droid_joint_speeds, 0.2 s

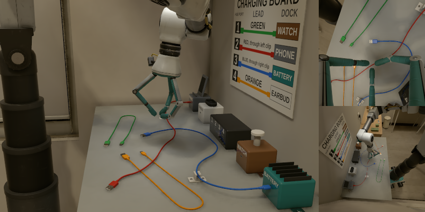R joints 61 56 -87 108 -104 79 -110, 361 -196 61, -15 4 -99, 94 -29 -16, 17, tips 0 -14 168, 13 8 167, -12 8 168. Torso joints 447. Base. Camera -8 -1017 362, 40 88 -27, 91 -41 0

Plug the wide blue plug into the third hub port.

[0.08, -0.59, -0.18, -0.14, -0.17, 0.20, -0.92, 0.91, 0.000, 0.000, 0.000, 0.000, 0.000, 0.000, 0.000, 0.000, 0.000, 0.000, 0.000, 0.000, 0.00]
